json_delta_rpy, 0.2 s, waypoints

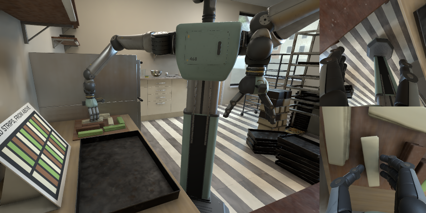R 41 -750 55, 0 1 -100, 58 82 0, 38, tips 0 -30 145, 23 25 146, 0 25 146, -23 25 146. L 360 173 276, 0 0 -100, 0 -100 0, 126, tips 0 76 145, 23 -74 147, 0 -74 147, -23 -74 147. Base. Camera 1014 14 472, -93 -25 -27, -27 96 2

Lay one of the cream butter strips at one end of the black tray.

{"right": {"position": {"x": -0.6, "y": -0.2, "z": -2.3}, "rotation": {"roll": -0.3, "pitch": -0.2, "yaw": -0.5}, "grip": 0.23, "thumb": {"thumb_x": 0.0, "thumb_y": 5.0, "thumb_z": 0.0}, "index": {"index_x": 0.0, "index_y": -5.1, "index_z": 0.0}, "middle": {"middle_x": 0.0, "middle_y": -5.1, "middle_z": 0.0}, "ring": {"ring_x": 0.0, "ring_y": -5.1, "ring_z": 0.0}}, "left": {"position": {"x": 0.0, "y": 0.2, "z": 0.0}}, "base": {"forward": -0.2, "left": -0.1, "turn_left": 0.0}}
